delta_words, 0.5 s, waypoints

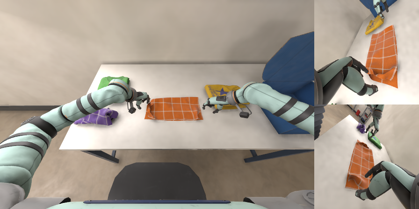R 277 474 299, 0 100 0, -88 0 47, 26, tips 12 13 105, 13 65 105, 5 37 62. L -73 473 331, 0 100 0, -71 0 -70, 26, tips 13 -13 104, 13 -66 105, 5 -36 62. Base. Head 0 48. Camera 565, 0 82 58, 100 0 0

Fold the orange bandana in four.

R left 30 near 10 cw 1 open 1t500500500i500500500m500500500 L right 1 up 1 open 1t500500500i500500500m500500500 B509469501
